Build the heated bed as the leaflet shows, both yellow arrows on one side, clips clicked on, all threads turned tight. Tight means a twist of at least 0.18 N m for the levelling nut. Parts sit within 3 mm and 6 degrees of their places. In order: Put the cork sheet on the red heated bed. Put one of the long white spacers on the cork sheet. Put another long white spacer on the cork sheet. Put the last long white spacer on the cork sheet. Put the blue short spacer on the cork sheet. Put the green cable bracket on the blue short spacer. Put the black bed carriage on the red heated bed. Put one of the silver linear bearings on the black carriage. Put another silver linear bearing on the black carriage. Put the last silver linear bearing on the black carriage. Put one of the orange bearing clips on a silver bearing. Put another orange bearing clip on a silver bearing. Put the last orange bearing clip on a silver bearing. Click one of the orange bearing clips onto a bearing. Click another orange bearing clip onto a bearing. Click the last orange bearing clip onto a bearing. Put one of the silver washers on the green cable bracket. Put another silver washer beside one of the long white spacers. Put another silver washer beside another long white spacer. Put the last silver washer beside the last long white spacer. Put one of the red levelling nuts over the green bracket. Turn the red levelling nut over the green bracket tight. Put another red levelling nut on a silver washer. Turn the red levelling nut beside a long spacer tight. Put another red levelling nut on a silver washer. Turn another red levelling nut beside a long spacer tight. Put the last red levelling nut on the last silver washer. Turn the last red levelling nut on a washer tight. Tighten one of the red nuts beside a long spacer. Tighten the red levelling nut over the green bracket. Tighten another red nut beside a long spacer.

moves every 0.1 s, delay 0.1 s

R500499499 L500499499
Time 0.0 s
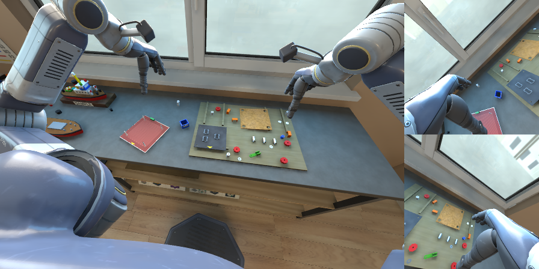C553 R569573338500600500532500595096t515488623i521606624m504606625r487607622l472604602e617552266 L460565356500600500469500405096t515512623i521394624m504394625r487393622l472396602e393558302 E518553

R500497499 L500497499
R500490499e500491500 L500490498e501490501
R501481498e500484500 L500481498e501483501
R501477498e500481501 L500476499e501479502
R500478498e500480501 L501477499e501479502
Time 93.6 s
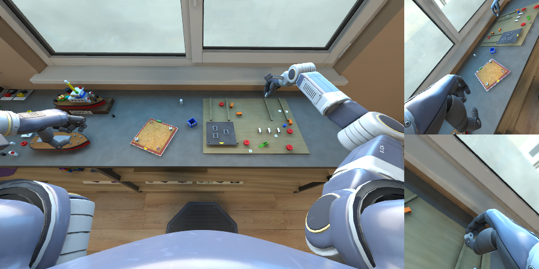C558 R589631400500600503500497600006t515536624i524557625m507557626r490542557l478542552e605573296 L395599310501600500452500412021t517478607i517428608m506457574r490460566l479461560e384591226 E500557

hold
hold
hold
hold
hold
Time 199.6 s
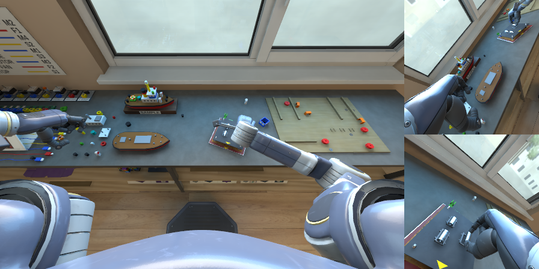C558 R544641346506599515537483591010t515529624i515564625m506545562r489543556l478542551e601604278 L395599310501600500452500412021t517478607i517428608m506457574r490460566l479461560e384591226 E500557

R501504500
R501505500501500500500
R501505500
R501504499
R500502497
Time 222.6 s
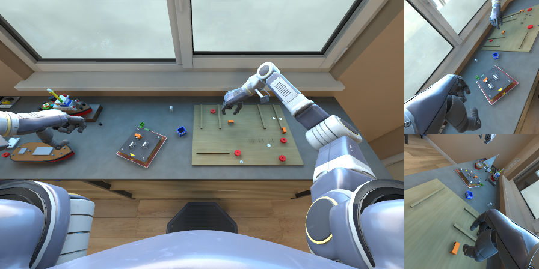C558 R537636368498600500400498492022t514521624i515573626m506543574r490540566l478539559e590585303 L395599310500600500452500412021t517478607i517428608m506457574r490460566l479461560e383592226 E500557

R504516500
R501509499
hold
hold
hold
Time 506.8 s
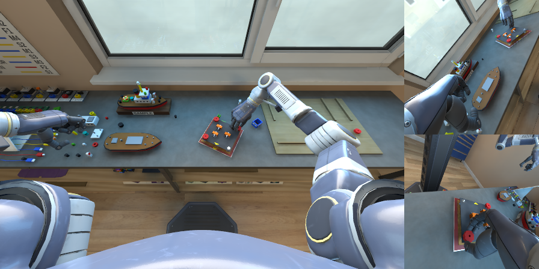C558 R546644354500600500410500457023t514529624i524567625m506567624r490540563l479539557e592587300 L395600310501600500452500412021t517478607i517428608m506457574r490460566l479461560e384592225 E500557

R500500499501556500500m500496499l501501498
R500500499500555501500t503509498r500500497l500501498e519521455
R500500499500553501500
R500500499500551500500r500501497l500500498
R500500499500548500500
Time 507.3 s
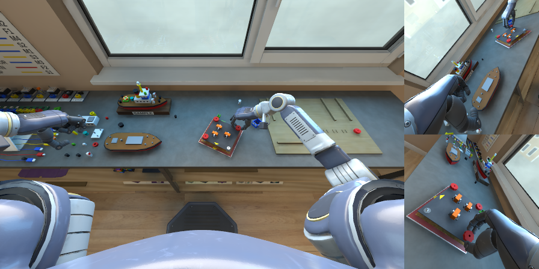C558 R546644354501600500422501562023t515529624i524567625m506567625r490540559l479540554e606601273 L395600310500600500452500412021t517478607i517428608m506457574r490460566l479461560e384592226 E500557

R500500500500547501500l500501498
R500500500500547501500
R500500500500550500500r499501499l500501499
R500500500500553499500
R501500500500554499500e466516519
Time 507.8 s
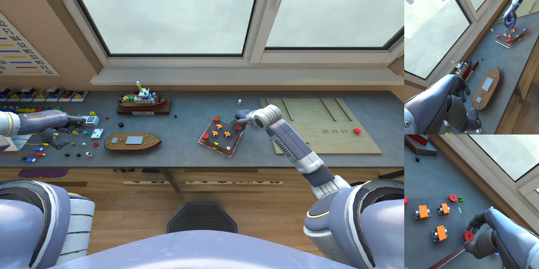C558 R546644354499600500501500600023t514528624i524566625m506566624r490542557l478541552e594614269 L395599310500600500452500412021t517478607i517428608m506457574r490460566l479461560e384592226 E500557

R501500501500555500500t502511497r500501499l500500499
R502500501500556500500e464502537
R502499500500553499500t502508498i500497499m500498499
R501498499499535499500t501503500i500499500m500499500
R501498499499514499500t500499500i500501500m500501500r500499501l500500501
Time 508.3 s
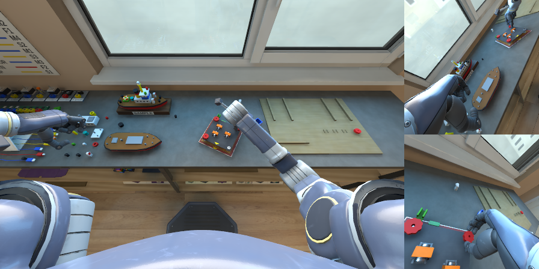C558 R546644354499600501577500564023t514528624i524566625m506566624r490542556l478541551e580616281 L395600310501600500452500412021t517478607i517428608m506457574r490460566l479461560e384592226 E500557

R502496498t500498500i500502500m500502500
R502496498499495499500t501497500i500504500m500503500
R501498499499475500500t500497500e518500487
R500499499500455500500t501496500i500502500m500502500r500500503l500500501
R501500498500446500500m500502500r500499504l501497503e534500465
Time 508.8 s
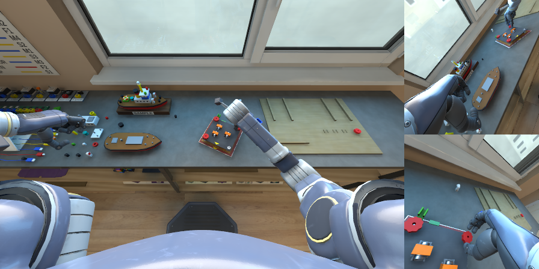C558 R546643354500600500555500583031t514524624i524570625m506570625r490541558l478541552e585616278 L395600310501600500452500412021t517478607i517428608m506457574r490460566l479461560e384592226 E500557

R501500498500445500500i500501500l501499503
R501499499500445500500r500499506l501498504e535486477
R500500499500445500500l501498503
R501500499500447501500r500500504l501499503
R501500500500450501500
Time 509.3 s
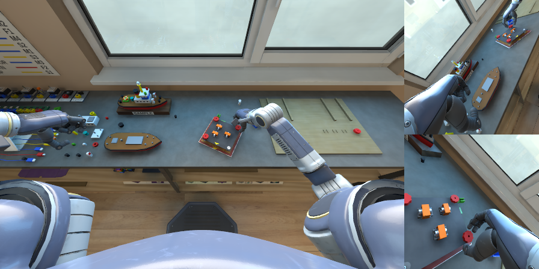C558 R546643354501600500458501591034t515522624i524571625m506571625r490540565l479538557e602608269 L395600310501600500452500412021t517478607i517428608m506457574r490460566l479461560e384592226 E500557

R502499500500451501500
R501499500500452501500l500500501
R500498500500451501500
R500499500500447501500l500500501
R500499500500445501500l500501501
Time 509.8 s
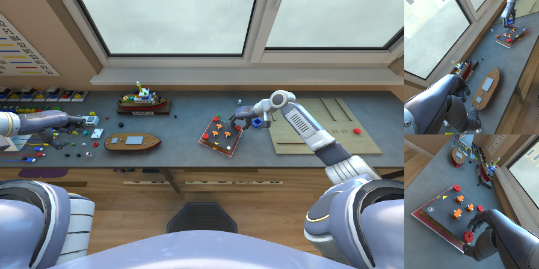C558 R546643354501600500402501520034t515522624i524571625m506571625r490540566l479538559e604596282 L395600310500600500452500412021t517478607i517428608m506457574r490460566l479461560e384592226 E500557

R499499499500444500500e476474548
R500499499501444500500
R500499499501445500500
R500498499500455500500
R501499499500477500500
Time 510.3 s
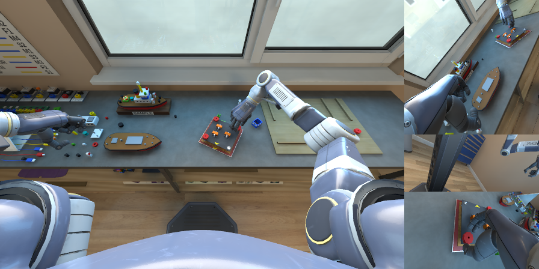C558 R546643354500600501425500434034t515522624i524571625m506571625r490540566l479539560e591586302 L395600310500600500452500412021t517478607i517428608m506457574r490460566l479461560e384592226 E500557

R501500499500494500500
hold
hold
hold
R501503500500499500500t500503500i500498500m500498500
